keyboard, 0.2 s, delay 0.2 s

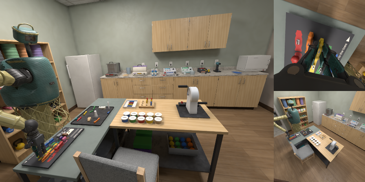R -748 665 650, 0 100 0, -99 0 16, 15. Base. Camera 712, -2 33 94, 100 6 0

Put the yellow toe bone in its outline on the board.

> f2 x8
